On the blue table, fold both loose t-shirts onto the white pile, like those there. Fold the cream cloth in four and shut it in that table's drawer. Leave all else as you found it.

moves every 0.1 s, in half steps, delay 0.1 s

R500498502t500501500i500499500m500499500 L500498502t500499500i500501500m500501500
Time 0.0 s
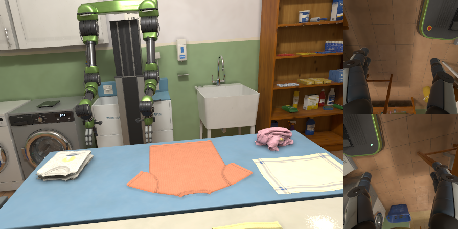C518 R359660628500600500497500400126t500425646i512574647m488574647e354571690 L455660627500600500503500600126t500575645i512426647m488426647e460572690

R500496498498504500500t500509500i500491500m500491500 L500496498498496500500t500491500i500509500m500509500
R498490492494510500500t500512500i500488500m500488500 L502490492494492500500t500488500i500512500m500512500
R494482484490518500500t500511500i500489500m500489500 L504482484490484500500t500489500i500511500m500511500
R492474476486524500500t500510499i500490499m500490499 L506474476486474500500t500489500i500511500m500511500
R490468472484530498500t500511500i500489500m500489500 L506468470484468502500t500489500i500511500m500511500
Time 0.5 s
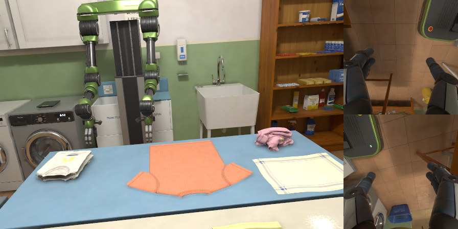C518 R358659626500600497491497400107t500437646i512561647m488561647e353571691 L455658625500600497498503600108t500563646i512438647m488438647e461572691

R488464470484534498500t500511500i500489500m500489500 L506464468482466502500t500489500i500511500m500511500
R486462470484536498500t500512500i500488500m500488500 L508460468482464502500t500489500i500511500m500511500
R486458472484536498500t500511500i500489500m500489500 L510458470484464502500t500489500i500511500m500511500
R486456474484536496500t500511500i500489500m500489500 L510456470484464504500t500489500i500511500m500511500
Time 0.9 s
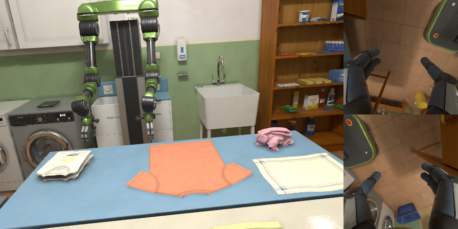C518 R356653621499599488472489405080t500451646i512548647m488548647e352572694 L457653619501599487479512597082t500550646i512451647m488451647e462573693

R486454476484536496500t500511500i500488500m500488500 L510454472484464504500t500489500i500511500m500511500
R486452478484538494500t500512500i500488500m500488500 L510452476484464506500t500489500i500512500m500512500
R484450478486538494500t500503500i500498500m500498500 L510450478486464506500t500499500i500501500m500501500
R484448480486538494500t500513497i500490498m500490498 L510448480486462506500t500491498i500507499m500507499
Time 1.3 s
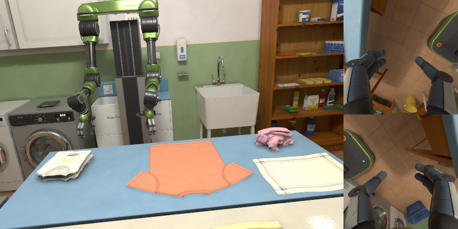C518 R354646616498598480453481414054t500464646i512535647m488535647e351573698 L458646615502598479460520589056t500537646i512464647m488464647e463574696

R484448482488536492500t500503499i500498499m500498499 L512446480486462508500t500495500i500504500m500504500
R486446486488536492500t500513497i500490498m500490498 L510444484486462508500t500491498i500507499m500507499
R486442488488536490500t500499501i500500501m500500501 L510442486488464510500t500482495i500515497m500515497
R486440490488536490500t500507500i500494500m500494500 L510440488488464510500t500496499i500504499m500504499
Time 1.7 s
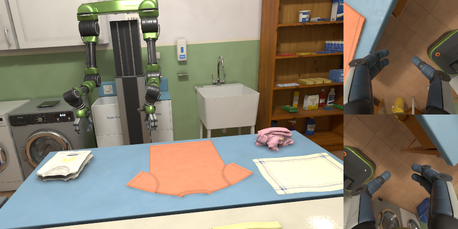C518 R351637613497596474436478426039t500472644i512529645m488529645e350574701 L460637611503596473441524577044t500530645i512469646m488469646e464575699

R486440494488536490500t500495502i500502501m500502501 L510440490490464512500t500504502i500498501m500498501
R486438496490536488500 L510438494490464512500
R486436498490536488500 L508436496490464514500t500506502
R486434500490536486500 L508434498490464514500
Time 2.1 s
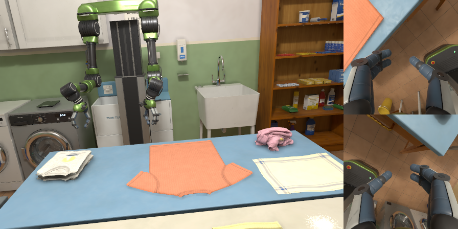C518 R349628611497595469421478442042t500470646i512529646m488529646e349575705 L461627609503595468426523563043t500530646i512470647m488470647e464575702

R486432504490536486500 L506432500490464516500
R488428506492536484500 L506430504492464516500
R490426510492536482500 L504426508492466518500
R492424512492534482500 L504426510492466518500
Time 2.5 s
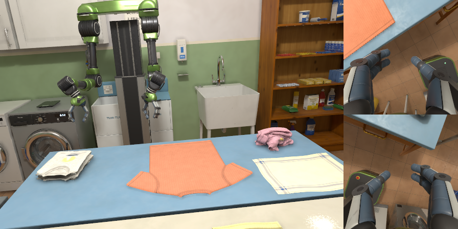C518 R347617612498593464410483460044t500469646i512530646m488530646e349576709 L462616609501593464413519545045t500531646i512470647m488470647e464576706

R494424516492534480500 L502424514492466520500
R496422520492532480500 L500422516494466522500
R498420524494532478500 L500418520494468524500
R498416526494532476500 L496416524496470524500
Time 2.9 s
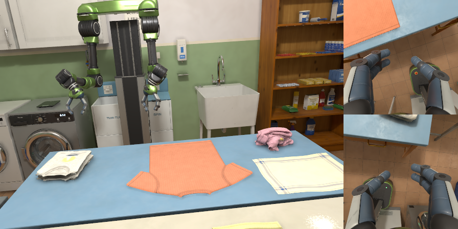C518 R346604614501592460403491479044t500469646i512530646m488530646e350576713 L463604611498592460404510527045t500531646i512470647m488470647e464576710

R502414530494530476500 L494414528496470526500
R504412534494530474500 L492412532496470526500
R509410540494528474500 L489412538496472528500
R509416540496524476500 L489418538496476526500
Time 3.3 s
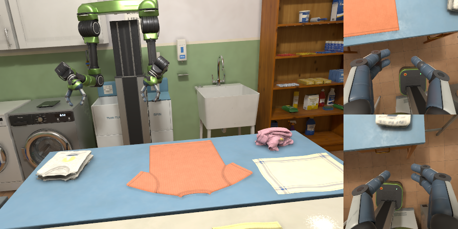C518 R347591618506590457400504496044t500469646i512530646m488530646e350576717 L462591615492590457401497511045t500531646i512470647m488470647e464576713

R510428538496520478500 L488428534498480522500
R508444530498516482500 L490444530498486518500
R508458524498510486500 L490458522498490514500
R504472516500506492500 L492472516498494510500
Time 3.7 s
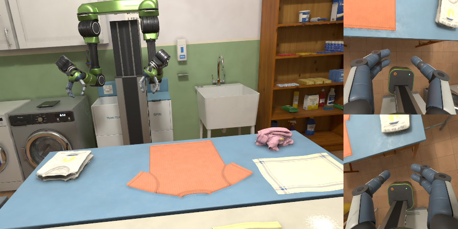C518 R348579624512588454402517507044t500469646i512530646m488530646e351577720 L459579620486588455401484499045t500531646i512470647m488470647e463577716

R504484510
R502492506500502498500 L498492506500498502500
hold
R500498502
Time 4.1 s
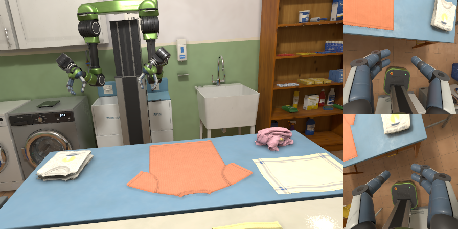C518 R349577625513588454402519508044t500469646i512530646m488530646e351577721 L459577621484588454402481498045t500531646i512470647m488470647e463577717

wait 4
R500498504 L502498504
hold
hold
hold
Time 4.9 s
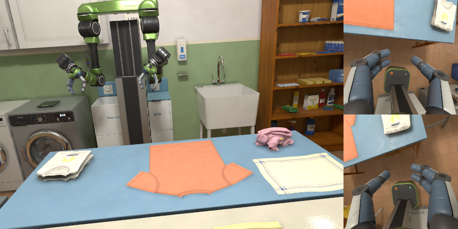C518 R349577625513588454402519509044t500469646i512530646m488530646e351577721 L459577621485588455402481498045t500531646i512470647m488470647e463577717

hold
B502502500
B506506501
B512512502
B518518503
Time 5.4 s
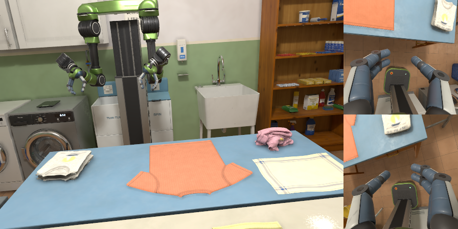C518 R350577624513588453402519508044t500469646i512530646m488530646e354577718 L460576620485588454402482497045t500531646i512470647m488470647e465577715

B524524504
B529530505
B534535506
B538539507
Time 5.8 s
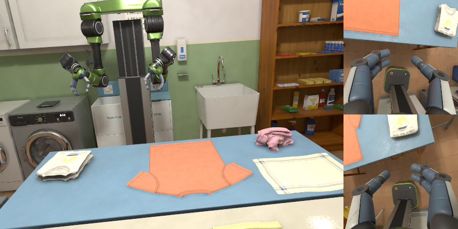C518 R363577612514588454402519507044t500469646i512530646m488530646e366577705 L473577609485588454402482496045t500531646i512470647m488470647e478577703

B542543507
B545546507
L502500500 B547548508
B548549509
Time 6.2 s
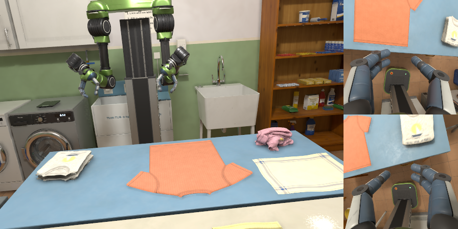C518 R384577591515588454402519505044t500469646i512530646m488530646e386577684 L494577592486588454402482494045t500531646i512470647m488470647e497577685

B549550509
B549551508
B549550508
R500498504 B547548508
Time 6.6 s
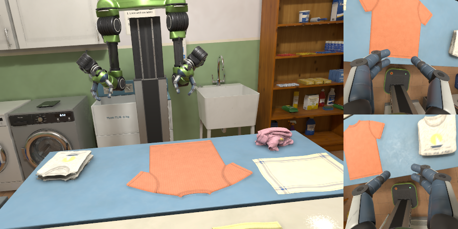C518 R409577569516588455402519503044t500469646i512530646m488530646e409577662 L520577572487588454402481492045t500531646i512470647m488470647e520577665

B545546508
B542543507
B539539507
B534535506
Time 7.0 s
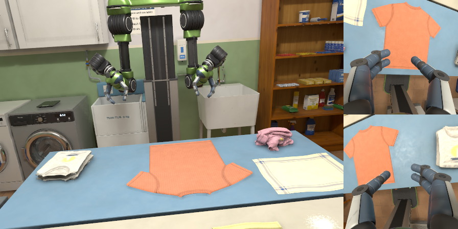C518 R433577549517588455402519500044t500469646i512530646m488530646e429577643 L543577554488588454402481489045t500531646i512470647m488470647e540577649

B529530505
B524525504
B519519503
B513513502
